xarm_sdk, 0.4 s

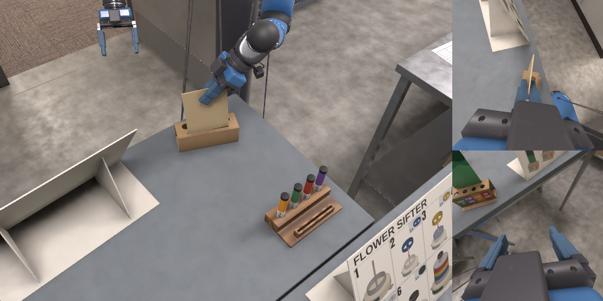R 395 -189 1042, 60 37 -70, 53 -85 0, 88. L 526 158 1092, 40 -52 -76, -79 -61 0, 6. Base. Camera 1242 495 1853, -59 -22 -78, -38 92 2
right.set_servo_cartesian([395.1, -188.8, 1042.5, 179.8, -45.3, 31.9])
right.set_gripper_position(794)
left.set_servo_cartesian([525.5, 157.9, 1092.4, -180.0, -40.9, -52.5])
left.set_gripper_position(55)
base.move(0.0, 0.0, 0.0)

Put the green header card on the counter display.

right.set_servo_cartesian([395.1, -188.9, 1042.4, 179.8, -45.3, 31.9])
left.set_servo_cartesian([524.6, 159.9, 1087.4, -180.0, -43.5, -52.5])
left.set_gripper_position(50)
